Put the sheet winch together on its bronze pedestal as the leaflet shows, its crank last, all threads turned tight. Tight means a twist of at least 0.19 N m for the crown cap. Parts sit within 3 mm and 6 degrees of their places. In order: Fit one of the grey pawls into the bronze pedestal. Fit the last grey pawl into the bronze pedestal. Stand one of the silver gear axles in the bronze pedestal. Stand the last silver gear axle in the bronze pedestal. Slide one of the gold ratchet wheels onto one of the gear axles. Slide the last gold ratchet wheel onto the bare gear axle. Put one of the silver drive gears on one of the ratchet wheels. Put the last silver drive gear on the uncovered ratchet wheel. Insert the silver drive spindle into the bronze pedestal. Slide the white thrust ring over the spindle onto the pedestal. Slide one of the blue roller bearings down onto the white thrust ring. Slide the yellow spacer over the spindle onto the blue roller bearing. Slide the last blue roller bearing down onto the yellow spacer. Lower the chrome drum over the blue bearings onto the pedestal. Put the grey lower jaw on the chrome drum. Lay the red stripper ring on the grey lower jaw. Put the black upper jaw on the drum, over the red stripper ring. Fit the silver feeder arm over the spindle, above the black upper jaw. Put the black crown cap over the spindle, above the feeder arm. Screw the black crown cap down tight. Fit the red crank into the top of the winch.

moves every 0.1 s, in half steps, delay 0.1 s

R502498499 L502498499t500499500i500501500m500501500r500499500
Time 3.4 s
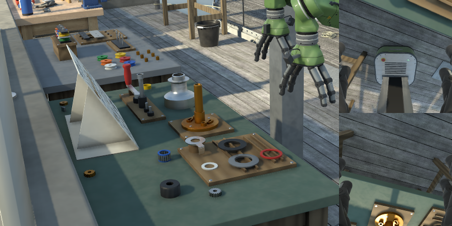C520 R583628723500600500561500421126t518426647i518574647m482574647r482426647e653592742 L587628626500600500439500579126t518574647i518426647m482426647r482574647e660581648

R497498505500502500500t500506500i500494500m500494500r500506500 L507500496500494500500t500494500i500506500m500506500r500494500
R489498510500506500500t500512500i500489500m500489500r500511500 L511502488500484500500t500488500i500512500m500512500r500488500
R473500521500512500500t500511500i500489500m500489500r500511500e479494494 L521506474500466500500t500489500i500511500m500511500r500489500
R454500534500520500500t500509499i500490499m500490499r500510499e467488494 L531512458500444500500t500491500i500511500m500511500r500489500
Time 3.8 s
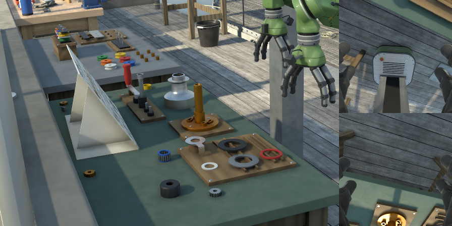C520 R580629726501600500558500418110t518437647i518563647m482563647r482437647e651591742 L589629623500600500430500571110t518563647i518437647m482437647r482563647e661582647

R436498548501530502500t500506500i500489500m500489500r500511500e449482493 L542516442500422500500t500494500i500511500m500511500r500489500
R419498562501536502500t500505500i500489500m500489500r500511500e434484496 L552520428500406500500t500495500i500511500m500511500r500489500
R407498570501540502500t500505500i500488500m500488500r500512500 L559522422500396500500t500495500i500511500m500511500r500489500
R403498572501542502500t500507500i500489500m500489500r500511500 L561524421500392500500t500493500i500511500m500511500r500489500
